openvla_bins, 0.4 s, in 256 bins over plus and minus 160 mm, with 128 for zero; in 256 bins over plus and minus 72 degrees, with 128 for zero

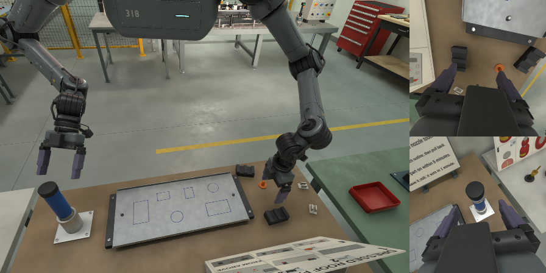R -435 108 647, -11 99 -11, -99 -11 4, 94. L 246 189 790, -5 75 65, -23 -65 73, 94. Base. Camera 758, 5 -75 -66

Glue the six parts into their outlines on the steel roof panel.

124 173 147 112 126 129 206 128 128 128 128 128 128 255 128 128 128
